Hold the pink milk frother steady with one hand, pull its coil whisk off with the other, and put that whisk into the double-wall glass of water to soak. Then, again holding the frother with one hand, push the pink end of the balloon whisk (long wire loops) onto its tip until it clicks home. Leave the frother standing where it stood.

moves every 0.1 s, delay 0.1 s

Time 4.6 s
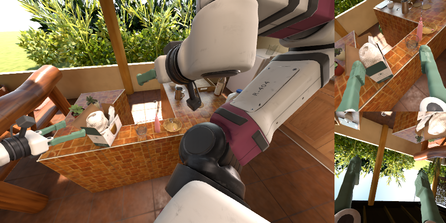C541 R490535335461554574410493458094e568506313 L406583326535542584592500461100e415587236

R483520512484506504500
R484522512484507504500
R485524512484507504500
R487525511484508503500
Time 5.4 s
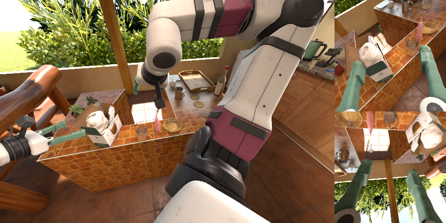C541 R479556345469580551405471488066e555502322 L406583326535542584592500461100e416587236

R493529507484509502500
R494529506485509502500
R495529505485509502500
R495529504485510503500
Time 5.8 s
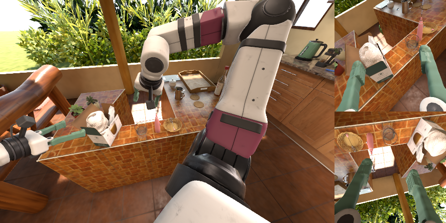C541 R476569348473590534406468509066e549503327 L406583326535542584592500461100e416587235

R496528503485510503500
R496527503485509503500
R496526502485509504500
R496526501485509504500
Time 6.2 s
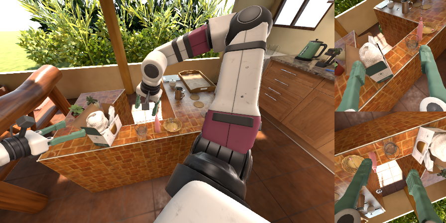C541 R474582349473595517410469530066e544506332 L406583326535542584592500461100e416587236

R496525501485509505500
R495523501486509505500
R495521501486509506500
R495519501486509508500
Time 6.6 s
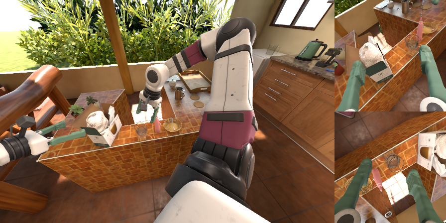C541 R472594350466594497419473552066e540512337 L406583326535542584592500461100e416587235

R496518501487509509500
R497517502488509509500
R499515503488509510500
R502514503489509511500
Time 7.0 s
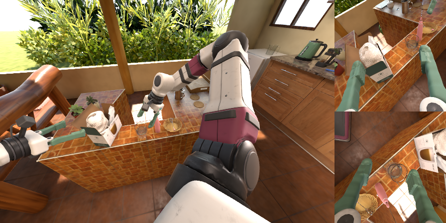C541 R470601351453587484431474568066e542519341 L406583326535542583592500461100e416587235

R505513502490510511500
R507512501491511511500
R509511500491512511500
R510510500492513511500
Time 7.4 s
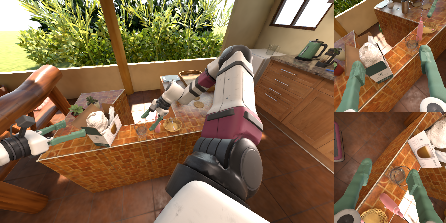C541 R473606352438576481445475580066e549525342 L406583326535542583592500461100e416587235

R511510500493513510500
R512509500494513509500
R512509501494515508500
R511508502494516508500
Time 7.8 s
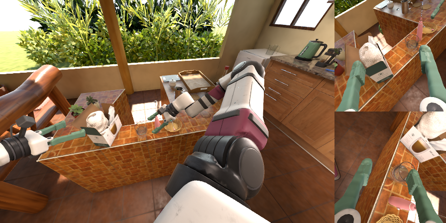C541 R478611352424563488467478592066e562535339 L406583326535542583592500461100e416587235

R510508503495516507500
R509509506495516505500
R507510510495517503500
R506510513496517502500
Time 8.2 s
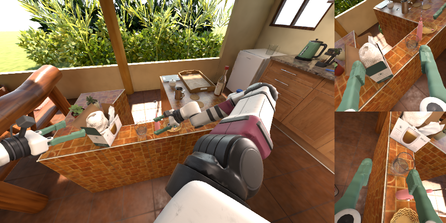C541 R483615354417555503493484598066e575550331 L406583326535542583592500461100e415587236

R505511516496517502500
R506512518496518501500
R506512519496518500500
R506512520496518500500
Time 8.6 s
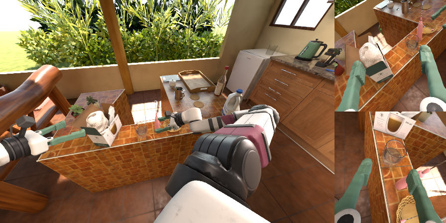C541 R486620363420554524523491597066e581569321 L406583326535542583592500461100e415587236

R506512521496518500500
R506512521497518500500
R506510518497516500500
R506509515497514500500
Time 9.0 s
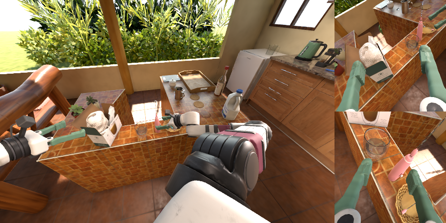C541 R488625371427555540545496589066e579580317 L406583326535542583592500461100e416587235

R505508512498512500500
R503506509498510500500
R502504506498507500500
R502502504499504500500
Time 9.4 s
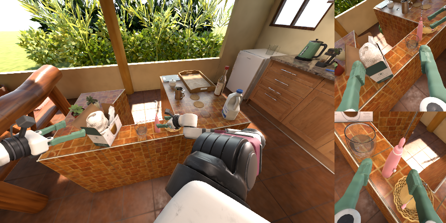C541 R490628375434557549560500580066e576587314 L406583326535542583592500461100e416587236

R501501502
hold
hold
hold
R493504506500500500492
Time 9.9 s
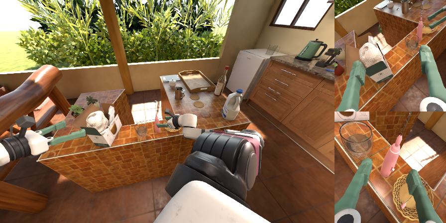C541 R490629376435557550562500579066e576589314 L406583326535542583592500461100e416587236

R486509512
R483512514
R482513513
R485511511
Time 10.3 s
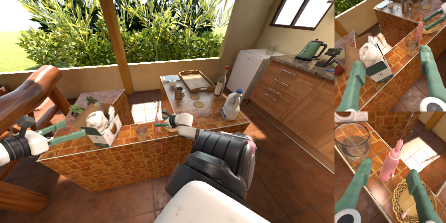C541 R485632381435557550561500579066e569596315 L406583326535542584592500461100e416587236

R489508509
R491507507
R493506505
R496503503
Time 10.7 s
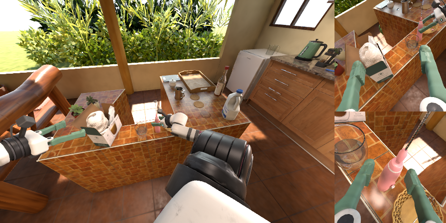C541 R479637385435557550561500579058e561602316 L406583326535542584592500461100e416587236

R499501501
hold
R500500500500500500460
R500499500500500500460
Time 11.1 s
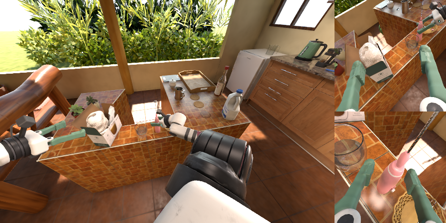C541 R478638386435557550562500579058e559603316 L406583326535542583592500461100e416587236

R500499500500500500460
hold
R500500499500500500460
R500500499500500500460
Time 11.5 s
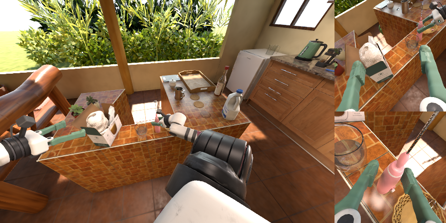C541 R478637386435557550562500579039e559603316 L406583326535542583592500461100e416587235

R500500500500500500465
hold
hold
hold
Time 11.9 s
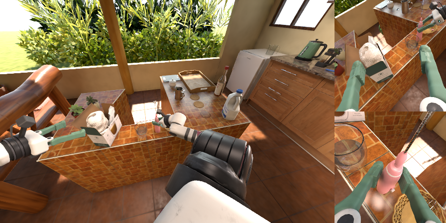C541 R478637386435557550562500579027e559603316 L406583326535542584592500461100e416587236

hold
hold
R500488499500498500500 L500500500500500500466
R498475498500496500500
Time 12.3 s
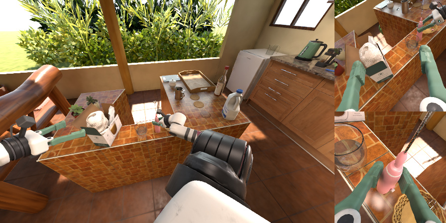C541 R478635386435557550561500580027e560602317 L406583326535542583592500461100e416587235

R494468495500495499500
R489465492500494499500
R482461487499492499500
R476459484499491499500
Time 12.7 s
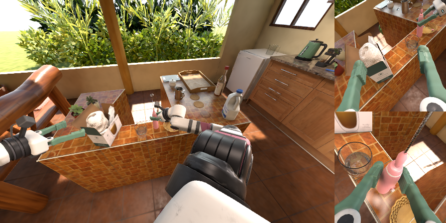C541 R475622383432559544554500584027e563593323 L406583326535542584592500461091e415587235

R473458482500491500500
R472458481500491500500
R473458481500491500500
R473459481500491500500
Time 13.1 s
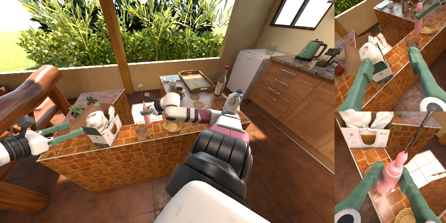C541 R463604375427559535543499590027e561582334 L406583326535542584592500461066e416587235

R471461480499490500500
R469463479499490500500
R466466477500491500500
R463469475500491500500
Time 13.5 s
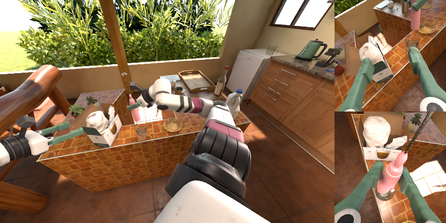C541 R448585365423560522528500596027e546578344 L406583326535542584592500461066e415587235

R461473474500490501500
R460478473500490501500
R459482471500490501500
R459486471500491501500
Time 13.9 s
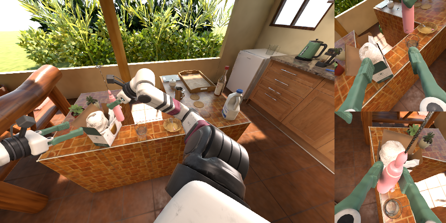C541 R432576354420559512515500599027e524587344 L406583326535542583592500461066e416587235

R460490471501492502500
R463494473501492502500
R469497478500494501500
R475498482500495501500
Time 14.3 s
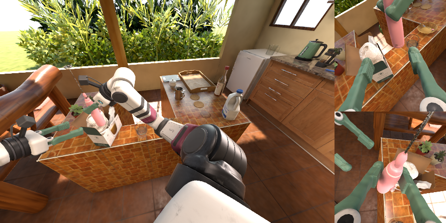C541 R415572343418558501502500600027e495593335 L406583326535542584592500461066e416587236

R483499487500497501500
R489499492500498500500
R495499496
hold
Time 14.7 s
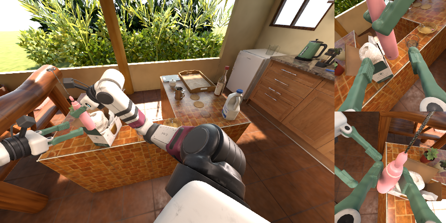C541 R408572337418558498497500600027e483594327 L406583326535542583592500461066e416587236

hold
hold
hold
L504504508500500500496
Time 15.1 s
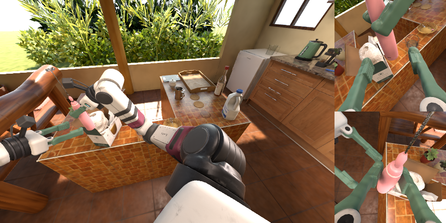C541 R408572337418557498497500600027e483593327 L406583326535542583592500461066e416587236

L507509516
L509511520
L510511521
L509509518
